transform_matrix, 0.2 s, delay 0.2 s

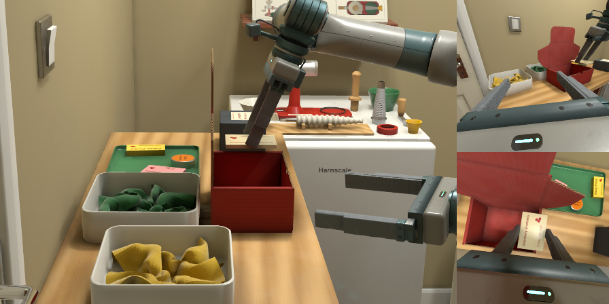R 626 -219 125, 36 -11 -93, -28 -96 0, 69. L 633 186 140, 71 -70 -7, -69 -72 11, 128. Base. Camera 1122 1145 544, -30 -91 -30, -95 31 1
right matrix: 0.890 -0.280 0.359 0.626 -0.258 -0.960 -0.108 -0.219 0.375 0.004 -0.927 0.125; gripper: 0.069
left matrix: 0.126 -0.691 0.712 0.633 0.027 -0.715 -0.698 0.186 0.992 0.108 -0.071 0.140; gripper: 0.128
base: 0.000 0.000 0.000

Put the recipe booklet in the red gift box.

right matrix: 0.889 -0.278 0.363 0.667 -0.258 -0.961 -0.103 -0.139 0.378 -0.003 -0.926 0.129; gripper: 0.066
left matrix: 0.125 -0.691 0.712 0.633 0.027 -0.715 -0.699 0.187 0.992 0.107 -0.071 0.140
